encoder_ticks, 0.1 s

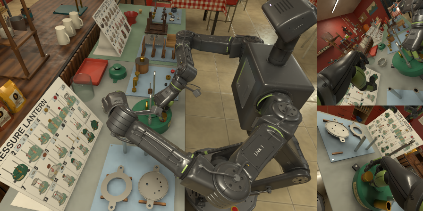R joints 82 22 -87 118 49 -75 63, 412 48 93, 2 1 -100, 81 58 2, 6, tips -3 32 124, 32 61 125, 7 45 70, -10 41 62, -21 40 56. L joints 92 53 -79 80 129 -59 -47, 563 191 245, 14 -34 -93, -37 85 -37, 28, tips 16 -17 107, 16 -76 108, 6 -44 74, -10 -40 66, -21 -39 59. Torso joints 344. Base. Camera 408 705 808, 3 -71 -71, -99 -9 5
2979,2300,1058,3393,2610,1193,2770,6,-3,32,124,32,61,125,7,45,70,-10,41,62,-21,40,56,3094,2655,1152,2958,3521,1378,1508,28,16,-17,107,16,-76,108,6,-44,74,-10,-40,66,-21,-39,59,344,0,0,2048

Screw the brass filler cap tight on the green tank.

2980,2300,1058,3393,2610,1193,2770,0,8,39,123,26,53,122,7,45,70,-10,41,62,-21,40,56,3095,2655,1152,2958,3521,1378,1508,28,16,-17,107,16,-76,108,6,-44,74,-10,-40,66,-22,-39,60,344,0,0,2048
